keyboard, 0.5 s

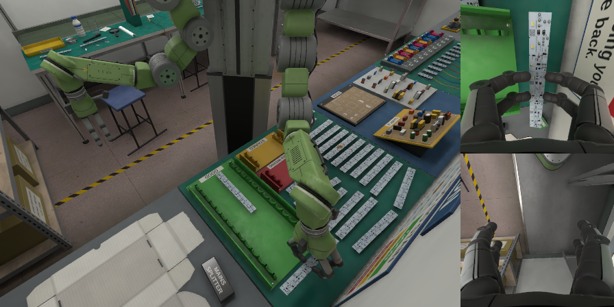R -519 583 667, 0 100 0, 60 0 -80, 126, tips 18 -74 147, 18 74 147, -18 74 147, -18 -74 147. L 189 659 208, 16 97 -20, 61 -25 -75, 19, tips 18 18 130, 18 -17 130, -18 -17 130, -18 17 130. Base. Camera 736, -3 74 67, 100 4 0

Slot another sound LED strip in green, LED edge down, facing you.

L> a8 w15 k15 l13 x3
